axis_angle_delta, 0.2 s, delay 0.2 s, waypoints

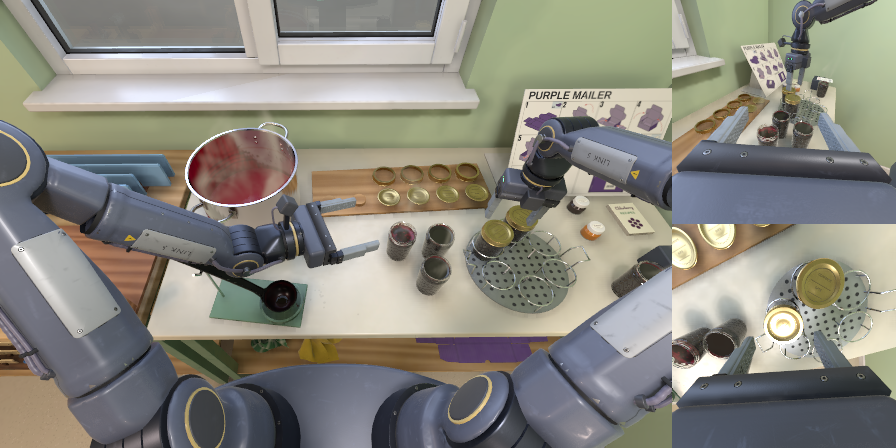R 486 -396 168, 0 0 -100, -23 -97 0, 81. L 403 -47 254, 36 -92 -15, -93 -36 0, 97. Base. Head 0 54. Camera 46 0 756, 58 0 -81, 0 -100 0

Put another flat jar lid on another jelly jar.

right rotation: -0.84 0.55 0.00 0.1
left rotation: 0.67 0.74 0.11 0.4
base: -0.1 -5.8 0.4
head: 0.1 -0.1
